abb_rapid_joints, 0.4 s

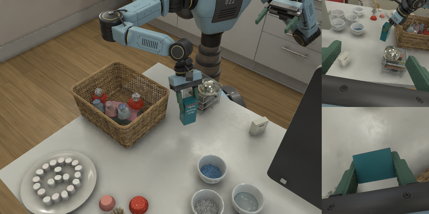R joints 87 74 -88 116 -109 71 44, 467 -360 152, 43 1 -90, 2 -100 0, 51. L joints 47 26 -23 140 -113 80 10, 365 28 346, 41 -85 -34, -91 -41 -8, 110. Torso joints 192. Camera 1140 -743 913, -65 26 -71, 37 93 0
T_ROB_R: MoveAbsJ [86.5,73.8,-87.7,116.1,-108.7,70.8,44.2], vmax, fine, tool0;
T_ROB_R: g_MoveTo 51.2;
T_ROB_L: MoveAbsJ [47.1,25.7,-22.6,139.5,-112.8,79.6,10.1], vmax, fine, tool0;
T_ROB_L: g_MoveTo 110.0;
Set_torso [191.8];

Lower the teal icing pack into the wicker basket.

T_ROB_R: MoveAbsJ [94.5,78.3,-79.8,113.3,-98.1,82.6,36.1], vmax, fine, tool0;
T_ROB_R: g_MoveTo 49.6;
T_ROB_L: MoveAbsJ [47.1,25.7,-22.6,139.5,-112.9,79.7,10.2], vmax, fine, tool0;
